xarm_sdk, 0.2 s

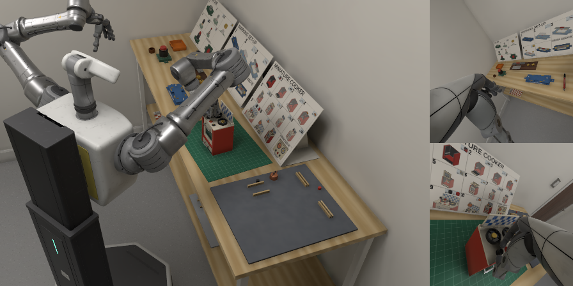R 568 -95 150, 0 0 -100, 24 -97 0, 8, tips 17 33 122, 18 68 123, 7 47 75, -11 44 67. L 465 381 378, 0 0 -100, -95 -32 0, 104, tips 9 10 133, 25 -112 135, 6 -113 135, -11 -113 131. Base. Camera -575 -926 1148, 64 44 -63, 59 -81 3
right.set_servo_cartesian([568.3, -95.4, 149.7, 179.8, -0.1, 13.9])
right.set_gripper_position(67)
right.move_thumb(16.8, 33.3, 122.4)
right.move_index(18.4, 68.4, 123.4)
right.move_middle(7.0, 47.0, 75.5)
right.move_ring(-10.6, 44.3, 66.8)
left.set_servo_cartesian([465.2, 380.8, 378.1, 180.0, 0.0, -71.6])
left.set_gripper_position(850)
left.move_thumb(8.8, 9.9, 133.1)
left.move_index(24.9, -112.5, 134.8)
left.move_middle(6.5, -112.6, 135.3)
left.move_ring(-11.4, -113.3, 131.3)
base.move(0.0, 0.0, 0.0)

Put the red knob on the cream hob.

right.set_servo_cartesian([566.4, -99.9, 165.3, 179.7, -0.1, 14.1])
right.set_gripper_position(96)
right.move_thumb(16.8, 30.4, 122.4)
right.move_index(17.9, 70.4, 123.4)
right.move_middle(7.0, 47.0, 78.5)
right.move_ring(-10.6, 43.3, 69.8)
left.set_servo_cartesian([464.9, 380.8, 378.2, 180.0, 0.0, -71.6])
